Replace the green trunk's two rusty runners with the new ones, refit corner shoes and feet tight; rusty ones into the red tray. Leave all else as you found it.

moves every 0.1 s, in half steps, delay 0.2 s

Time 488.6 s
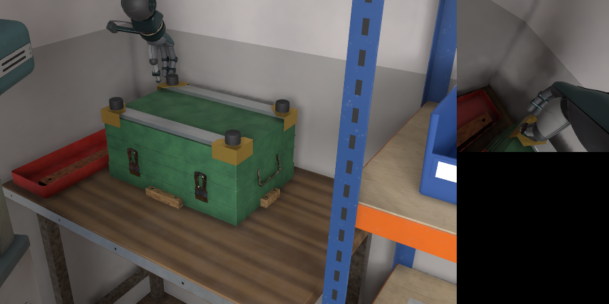C527 R455609568500600500537500593027t517527625i521568625m504568625e429485492

R555500484500510500500t499499500
R559502464499512502500m499496499
R552500463500512500500m499494499
R544502485500508500500m500496499
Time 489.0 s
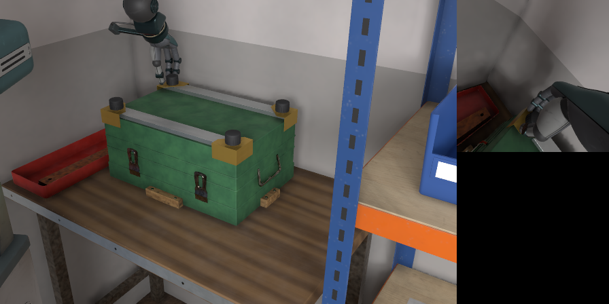C527 R463609564500600500542500591031t515526625i521571626m504572626e434484490

R526502516i500492499m500499500
R506500539500498500500i500497500
R483500536500494500500i500499500m500501500
R466498513500492500500i500501500
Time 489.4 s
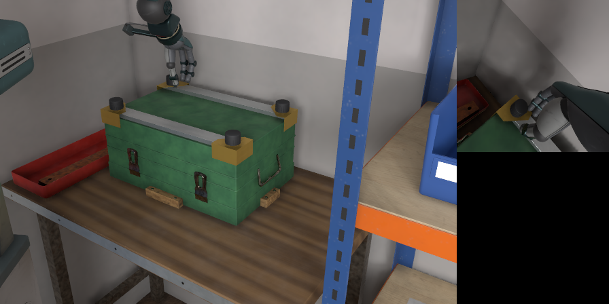C527 R470610564500600500546500589027t515525625i521567625m504567625e436487490

R458498506500492500500
R462500523500492500500t505502500
R463500529500494500500t506504499
R456500512500492500500t506506499
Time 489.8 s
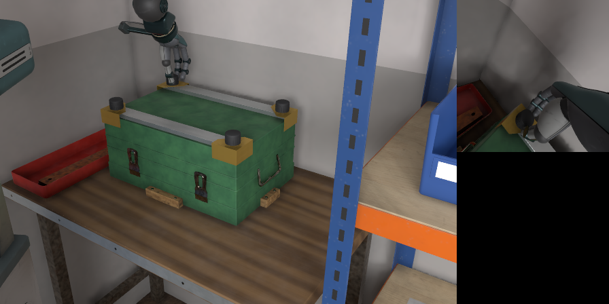C527 R463609567500600500541500591031t511522625i521568625m504568625e433487492

R459498489t503506499
R476500469t500501500
R507500470500504500500t498499500
R541500482500508500500
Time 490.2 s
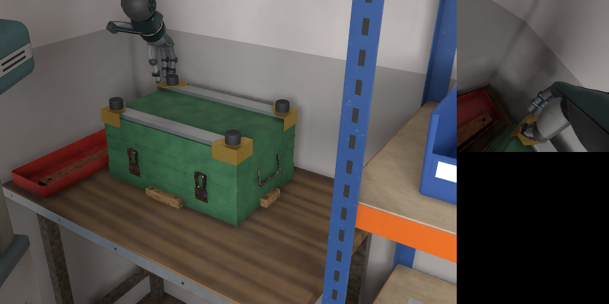C527 R455609568500600500537500593027t517527624i521568625m504568625e429485492

R557500485500512500500t499492500i500508500m500508500
R562500463500514500500m499506499
R556500461499512502500t500494500
R546500486500508500500
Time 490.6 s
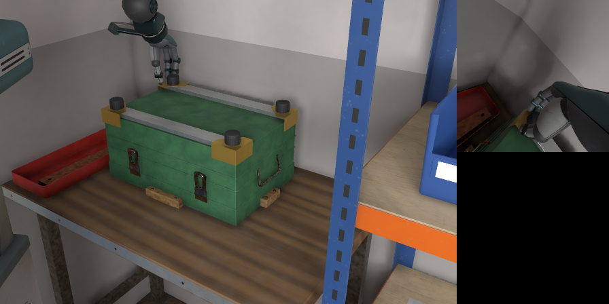C527 R462609564500600500542500591037t515522624i521573625m505576626e434484490

R525502511498498496500i499497500m500499500
R504502517498486490500i500499500
R489500509496478486500
R482498506496474483500
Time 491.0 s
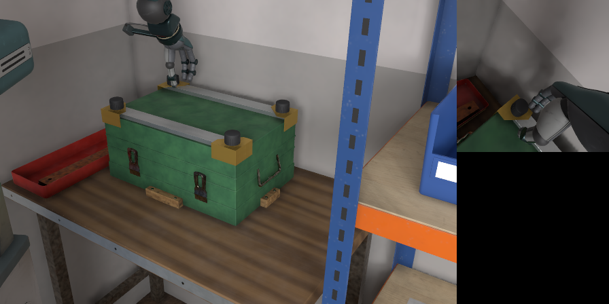C527 R470610562502600499544500590043t515518624i521576625m504577625e436486489

R481498507496474483500
R482500509496474483500
R481502507496474483500
R482502506496474483500
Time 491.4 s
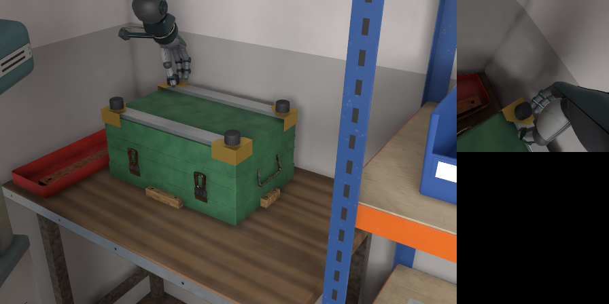C527 R467609564513599498526498596043t515518624i521576625m504576625e434485490

R482502506496476483500
R483502504496478486500
R486500504498484490500
R495498503500492494500
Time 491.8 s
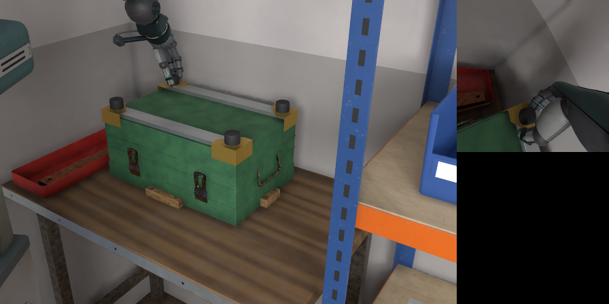C527 R464610565526597498508499600043t515518624i521576625m504576625e431485492

hold
hold
hold
hold
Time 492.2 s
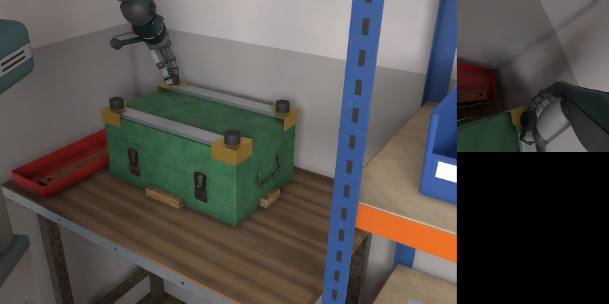C527 R463610566529596499503500600043t515518624i521576625m504576625e431485492

R503500500m500499500
R507500501t500504500i500495500m500495500
R507500501500502500500
Rt500504500i500495500m500496500
Rt500503500i500495500m500496500
Rt500503500i500495500m500496500
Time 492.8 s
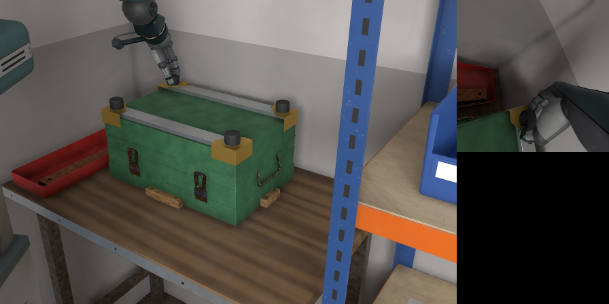C527 R464610566529596499504500600036t515521624i521571625m504572625e431486492

Rt500503500i500495500m500496500
Rt500503500i500498500m500496500
Rt499504500i500501500m500496500
Rt499499500i500501500m500498500
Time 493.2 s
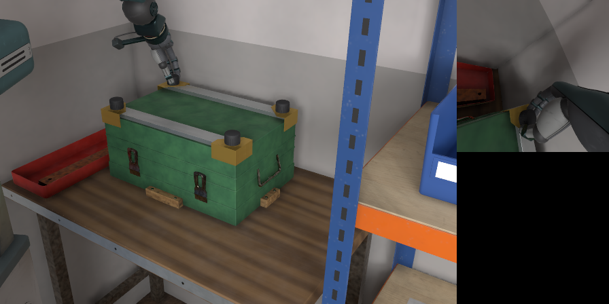C527 R464610566529596499504500600027t515525624i521567626m504566625e431486492

Rt500508498i500492498m500498499
Rt501516496i499487497m500495498
Rt501515496
Rt502516496i499488497m500495498
R501500498502510507500t502517495m500495498
R503498500506520515500i500488496
R504498498507526519500i500487496
R504498498509526518500t504520494i499486495m500493497
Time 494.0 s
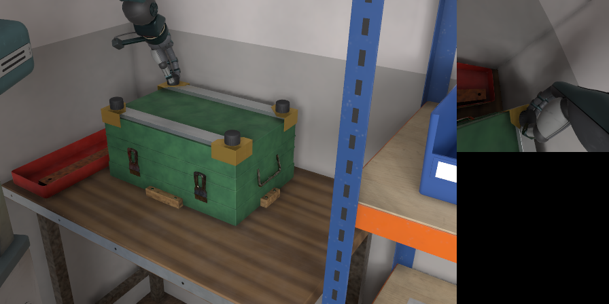C527 R464610566526597499508499600024t514527624i521566626m504566625e432486491

R504498498509526518500t505522493i498485495
R504498498507526519500t507523492i498484494m500492497
R506498500507526519500
R507498498509526518500t509523493
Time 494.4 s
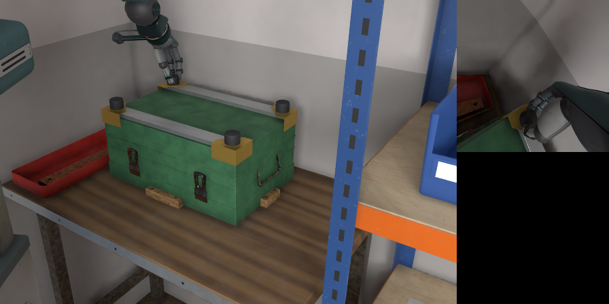C527 R464610566513599501527496596023t511527623i521565625m504566625e433486491

R507498498509526518500
R507498498509528518500
R505498497510528519500
R505498497510528519500t510523493
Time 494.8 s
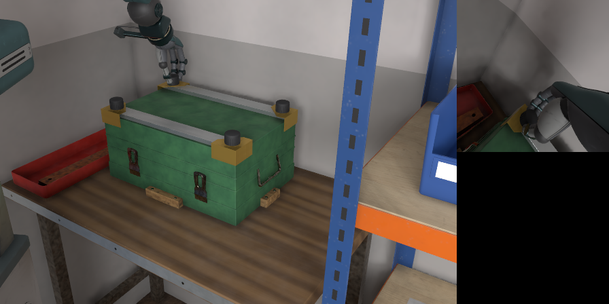C527 R464610566500600505544496589022t511527623i521565625m504565624e434486491

R505498497510528519500
R505498497509526518500t512523493
R505498497509524518500
R505498497508522515500
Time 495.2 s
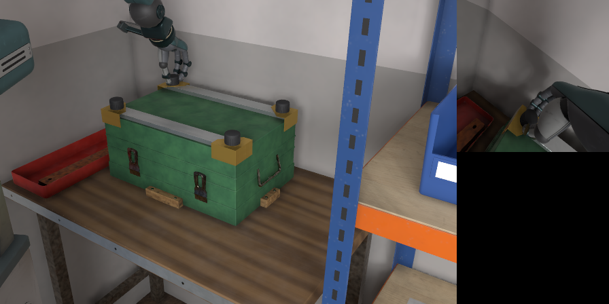C527 R464610566488599512561497579022t511528623i521565625m504565624e435486490

R504498498505514509500
R504498498502506504500t513524492m501493498
hold
hold
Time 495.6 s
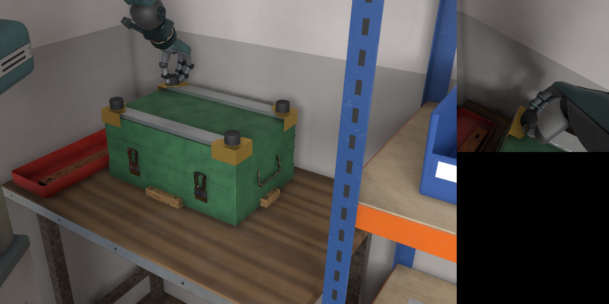C527 R464610566482597518570500571023t511527623i521565625m504565624e435486490

Rt514524492
hold
R504496498
R505496497
hold
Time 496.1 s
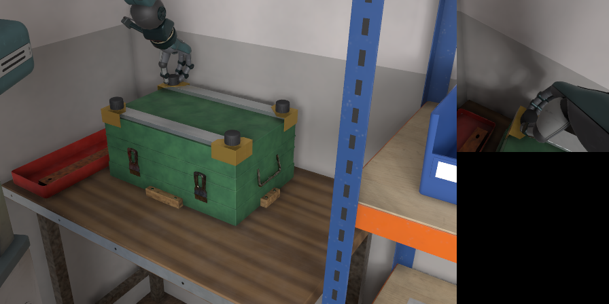C527 R464610566482597518570500571022t517527624i521564625m504565624e435486490

hold
R501500498500500500500
hold
R501498498
hold
R500500500500500500500t506523492m500494499
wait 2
